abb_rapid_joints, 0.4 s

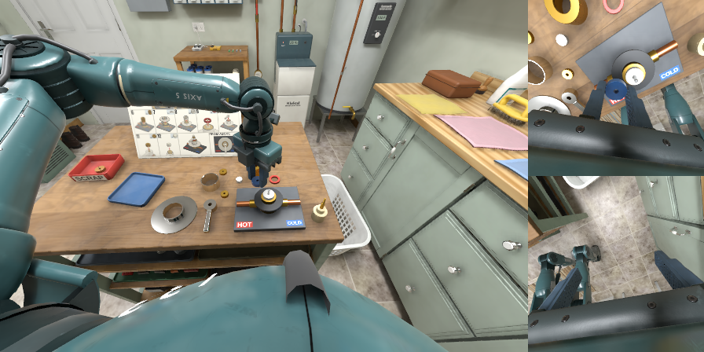R joints 27 103 -7 114 -70 104 -158, 311 -439 255, 0 0 -100, 0 -100 0, 110. L joints 105 29 -104 104 -79 81 40, 427 85 126, -1 1 -100, -54 -84 0, 31. Torso joints 340. Base. Head 10 46. Camera 109 13 469, 69 12 -72, 17 -99 0
T_ROB_R: MoveAbsJ [27.4,103.3,-6.9,114.0,-70.2,103.8,-157.6], vmax, fine, tool0;
T_ROB_R: g_MoveTo 110.0;
T_ROB_L: MoveAbsJ [104.9,28.8,-104.4,104.3,-78.7,80.6,40.2], vmax, fine, tool0;
T_ROB_L: g_MoveTo 30.6;
Set_torso [339.8];
Set_base [0.0,0.0,0.0];
Set_head [9.7,45.7];

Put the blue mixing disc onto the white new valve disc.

T_ROB_R: MoveAbsJ [27.4,103.3,-7.0,113.9,-70.2,103.8,-157.7], vmax, fine, tool0;
T_ROB_L: MoveAbsJ [104.0,23.7,-103.6,102.8,-78.7,80.0,43.9], vmax, fine, tool0;
T_ROB_L: g_MoveTo 0.3;
Set_base [-0.2,0.1,0.0];
